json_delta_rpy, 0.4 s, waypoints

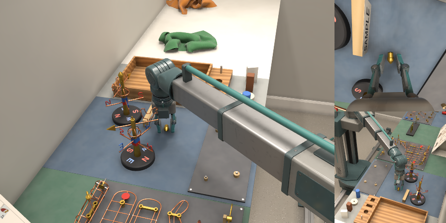R 677 -546 12, 4 -14 -99, -96 -27 0, 29. Base. Camera 365 333 784, 26 -75 -61, -96 -29 -5

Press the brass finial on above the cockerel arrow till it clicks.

{"arm": {"position": {"x": 0.0, "y": 0.1, "z": 0.2}, "rotation": {"roll": 0.0, "pitch": 0.0, "yaw": 0.5}, "grip": 0.00}, "base": {"forward": -0.1, "left": -0.6, "turn_left": 0.0}}
